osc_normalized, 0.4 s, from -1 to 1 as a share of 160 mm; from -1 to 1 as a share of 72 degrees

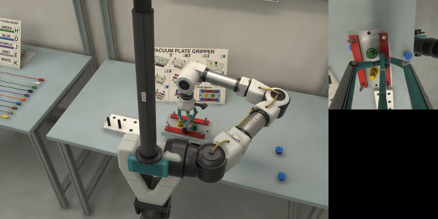R 405 -67 113, 1 0 -100, -76 65 -1, 21, tips 0 -9 196, 5 -10 195, 26 -18 185. Base. Camera -662 -225 1246, 71 17 -68, 22 -98 -2

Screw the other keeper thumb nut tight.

[0.000, 0.000, 0.000, 0.000, 0.000, 0.000, 0.94, 0.000, -0.131, 0.048, 0.123, 0.075, 0.084, -0.177, 0.100, 0.080, 0.000, 0.000, 0.000]
